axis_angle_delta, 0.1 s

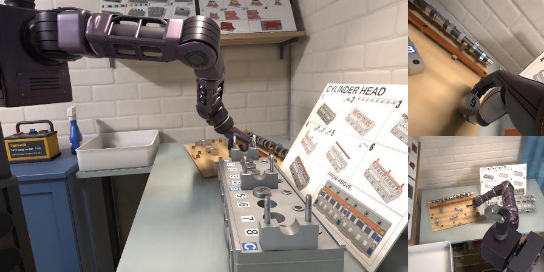R 495 -355 36, 0 0 -100, 71 -71 0, 29, tips 13 18 104, 20 59 105, 5 59 105, -9 34 54, -18 33 49. Base. Camera -203 -811 294, 74 64 -21, 65 -76 -5

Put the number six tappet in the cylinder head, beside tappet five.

position: 0.0 0.0 1.3; gripper: 1.4; thumb: 0.1 1.5 -0.4; index: 0.0 -0.7 -0.2; middle: 0.0 -0.9 -0.3; ring: 0.0 0.0 -0.2; little: 0.1 0.0 -0.2
